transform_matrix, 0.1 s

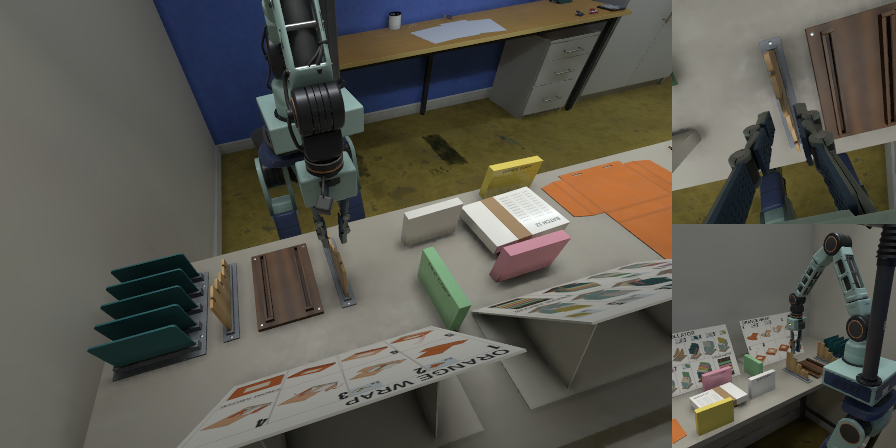R 437 -52 157, 0 0 -100, -8 -100 0, 26. Base. Camera 842 -151 638, -66 17 -73, 34 94 -8
matrix: 0.997 -0.080 -0.004 0.437 -0.080 -0.997 -0.002 -0.052 -0.004 0.003 -1.000 0.157; gripper: 0.026
base: 0.000 0.000 0.000

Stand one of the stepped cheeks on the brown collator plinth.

matrix: 0.997 -0.080 -0.003 0.438 -0.080 -0.997 -0.002 -0.052 -0.003 0.002 -1.000 0.140
